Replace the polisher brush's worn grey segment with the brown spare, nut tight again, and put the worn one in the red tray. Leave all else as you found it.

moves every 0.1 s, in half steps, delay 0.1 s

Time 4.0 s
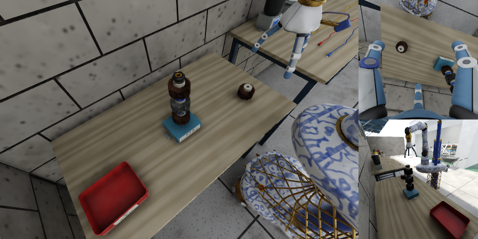C556 R578581357500600500409500458142t500418647i571541647m429541647e645501315

hold
R500494500t500506500i495497500m505497500
R500484500t500512500i490494500m510494500
R500468500t500511500i490494500m510494500
R500452500t500509499i491495499m509495499
R500452500t500506500i491495500m509495500
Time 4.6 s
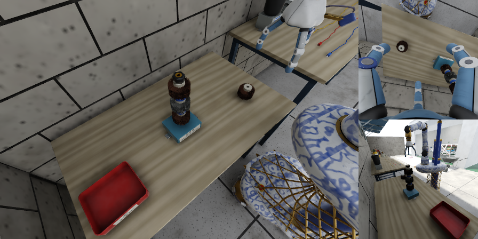C556 R578577357499600500409500458124t500430647i561535647m439535647e646501314

R500464500t500505500i490495500m510495500
R500480500t500506500i490494500m510494500
R500490500t500507500i490494500m510494500
Rt500508500i490494500m510494500
Rt500508500i490494500m510494500
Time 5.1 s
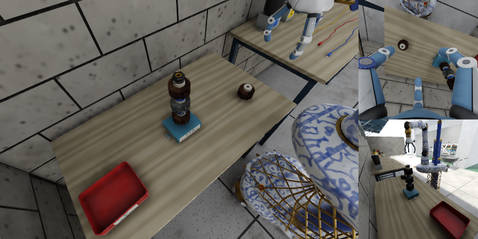C556 R578570357499600500409500458093t500441647i545526647m455526647e647501313

Rt500508500i490494500m510494500
Rt500508500i490494500m510494500
Rt500509500i489494500m511494500 B500503500
Rt500510500i495497500m505497500 B499508500
Rt500512500i495497500m505497500 B497515500
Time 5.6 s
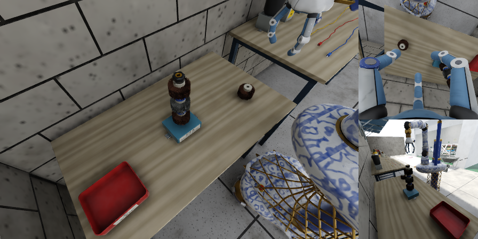C556 R578570357499600500409500458065t500452647i532518647m468518647e646501313

Rt500512500 B496521500
Rt500502500i495497499m505497499 B495528500
Rt500509497i485491495m515491495 B495533501
Rt500504500i500500499m500500499 B494538501
Rt500508498i494497498m506497498 B493541501
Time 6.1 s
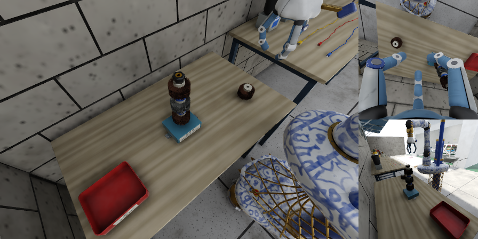C556 R566570349499600500409500458041t500465646i522513645m478513645e636501306

Rt500500501i507504502m493504502 B492544500
Ri505503502m495503502 B492546500
B492547500
B493547501
B493545501
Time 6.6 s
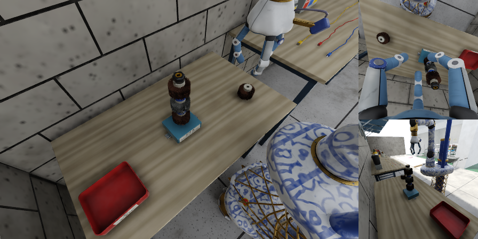C556 R546570335500600500410500457048t500467646i528516647m472516647e617501293

B493542500
B494538500
B494534500
B495528501
B496523501
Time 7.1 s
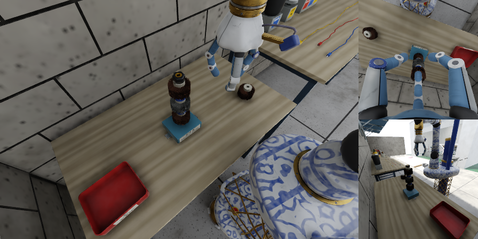C556 R529570323500600500410500457049t500467646i528516647m472516647e599501281

B498516500
B499510500
R501500501
hold
hold
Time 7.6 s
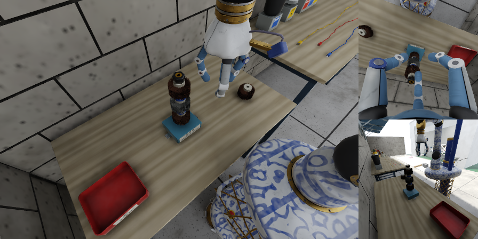C556 R524570320500600500410500457049t500467646i528516647m472516647e592501277

hold
hold
hold
R496500504500514500500
R492500509500532500500
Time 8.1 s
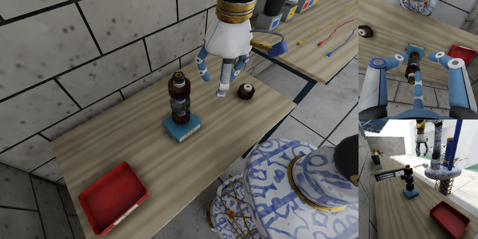C556 R524570320499600500409500458049t500467646i528516647m472516647e592501277

R485502519500558500500
R479502524500584500500
R475502529500602500500
R472502531501610499500
R472502534501612499500
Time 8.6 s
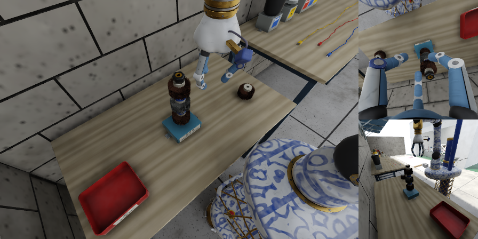C556 R519570326500600500403500525049t500467646i528516647m472516647e587501281

R472504534501614501500
R472504534501614501500
R472502531501612501500
R471502533501614501500
R471502533503614500500
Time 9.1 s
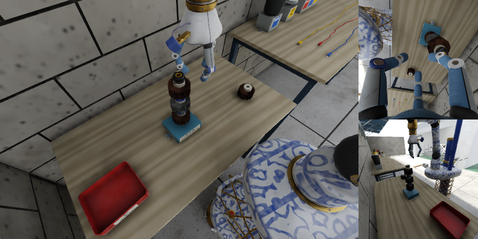C556 R511571334500600500472500596049t500467646i528516647m472516647e578504288

R471502533503614500500
R471504533501614501500
R474504533501614501500
R474504533501612501500
R474502530501606501500
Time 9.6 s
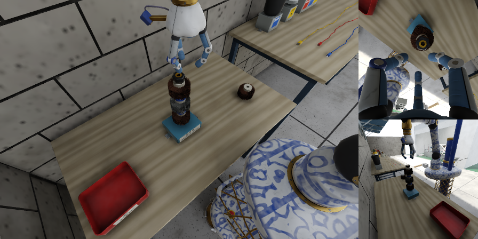C556 R503572343500600500568500573049t500467646i528516647m472516647e568508293

R476502527501596501500
R483502520500572500500
R487500513500546500500
R494500506503524500500
R499500501
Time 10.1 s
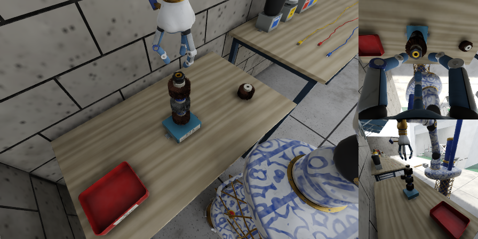C556 R498573349500600500599500514049t500467646i528516647m472516647e561512297

R500498500500500500500
hold
R500500500
hold
R501502499
R500510497
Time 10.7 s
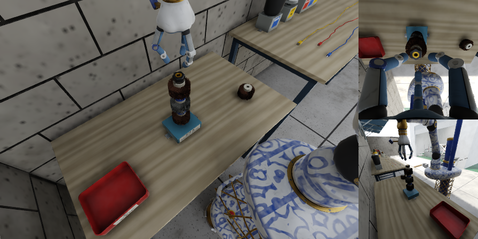C556 R498573349500600500599500514049t500467646i528516647m472516647e561512297

R499518496
R498534493500498500500
R498548490
R500550492500498500500
R499546496
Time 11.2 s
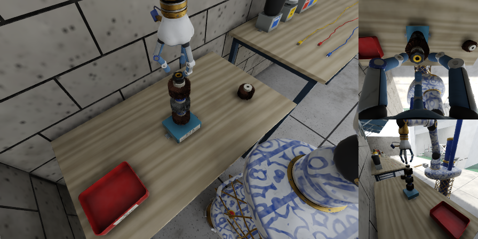C556 R498581347500600500599500515049t500467646i528516647m472516647e561512296

R500536500
R501526499
R501512499
hold
hold
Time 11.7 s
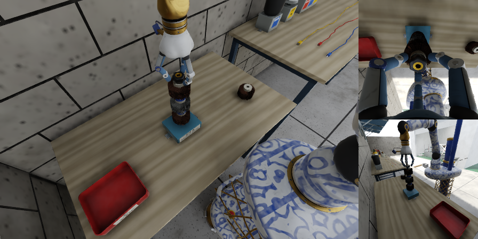C556 R498588347500600500599500516049t500467646i528516647m472516647e560512296

Rt500505500i495497500m505497500
Rt500510500i490494500m510494500
Rt500511500i489494500m511494500
Rt500506500i496497499m504497499
Rt500505498i492496496m508495496
Rt500512494i484491491m516490491
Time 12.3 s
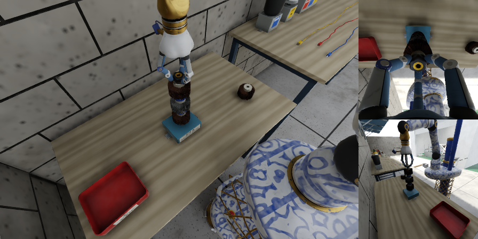C556 R498588347500600500599500516032t500476647i520512647m479512647e560512296

Rt500518491i476486486m524486486
Rt500518491
Rm524486486
Rt500518491i477487486
Ri476486486m525486485
Rt500519491
Ri476486485
hold
hold
R501496501
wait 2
R501496501500452500500
R500496500500402500500
R500496500499380501500
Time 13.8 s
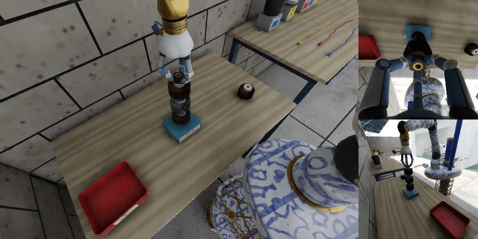C556 R498588347500600500596500527029t500477646i517512646m479509646e560512297

R503496497499378501500i482482487m530492484
R503496497500378500500
R503496500500378500500
R501496501500382500500
R500496500499380499500t500520490i477485485m526487484
